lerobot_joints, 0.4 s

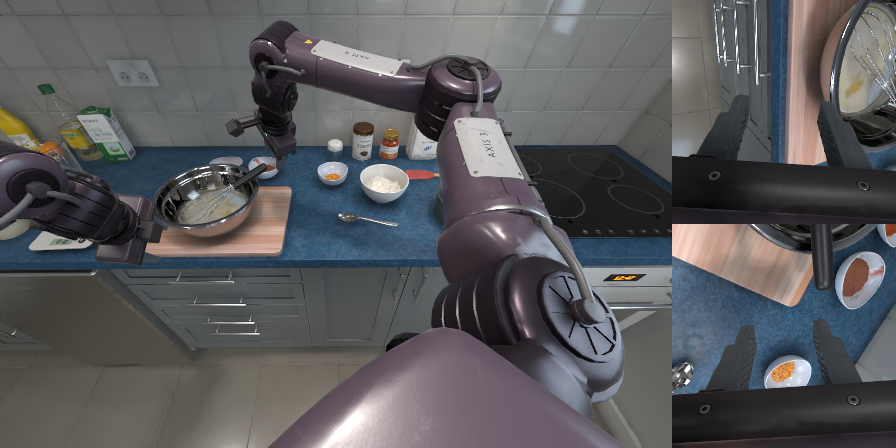R joints 110 52 -103 77 -75 -6 -147, 650 -385 233, 43 -13 -90, 89 -14 44, 44. L joints 95 12 -88 76 -70 -13 16, 618 -60 194, 43 -23 -87, 58 -67 47, 54. Torso joints 805. Camera 114 -60 608, 49 -50 -72, -71 -70 0
{"right_j1.pos": 110.3, "right_j2.pos": 52.0, "right_j3.pos": -103.4, "right_j4.pos": 76.9, "right_j5.pos": -75.4, "right_j6.pos": -6.3, "right_j7.pos": -146.6, "right_grip.pos": 40, "left_j1.pos": 95.4, "left_j2.pos": 11.6, "left_j3.pos": -88.0, "left_j4.pos": 76.4, "left_j5.pos": -70.2, "left_j6.pos": -13.0, "left_j7.pos": 16.1, "left_grip.pos": 49, "t1.pos": 805.3}

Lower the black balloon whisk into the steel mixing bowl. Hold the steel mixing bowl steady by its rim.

{"done": true}
